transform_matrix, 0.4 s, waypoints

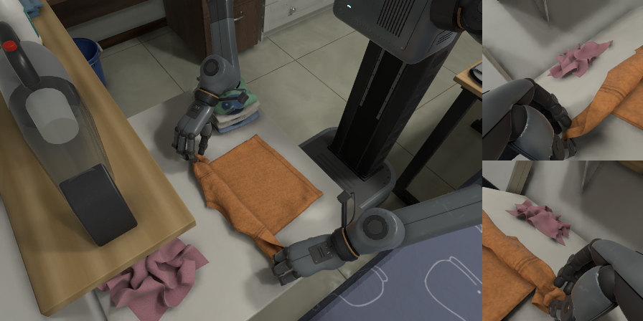R 614 -77 768, 21 21 -95, 93 27 27, 17, tips 17 30 123, 25 63 124, 6 64 124, -14 64 121. L 605 289 761, 20 -21 -96, -94 23 -25, 17, tips 17 -30 124, 25 -63 124, 6 -64 124, -14 -63 121. Base. Camera 827 426 1496, -33 -47 -82, -81 58 0
right matrix: -0.312 0.926 0.213 0.614 0.939 0.268 0.214 -0.077 0.141 0.267 -0.953 0.768; gripper: 0.017; thumb: 0.017 0.030 0.123; index: 0.025 0.063 0.124; middle: 0.006 0.064 0.124; ring: -0.014 0.064 0.121
left matrix: -0.271 -0.941 0.203 0.605 -0.951 0.230 -0.206 0.289 0.147 -0.249 -0.957 0.761; gripper: 0.017; thumb: 0.017 -0.030 0.124; index: 0.025 -0.063 0.124; middle: 0.006 -0.064 0.124; ring: -0.014 -0.063 0.121
base: 0.000 0.000 0.000

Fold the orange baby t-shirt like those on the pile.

right matrix: -0.343 0.919 0.196 0.614 0.930 0.303 0.207 -0.079 0.131 0.253 -0.959 0.779; gripper: 0.026; thumb: 0.017 0.026 0.123; index: 0.025 0.068 0.124; middle: 0.006 0.068 0.124; ring: -0.014 0.068 0.121
left matrix: -0.302 -0.936 0.182 0.604 -0.943 0.265 -0.203 0.289 0.142 -0.233 -0.962 0.772; gripper: 0.026; thumb: 0.017 -0.026 0.123; index: 0.025 -0.068 0.124; middle: 0.006 -0.068 0.124; ring: -0.014 -0.068 0.121
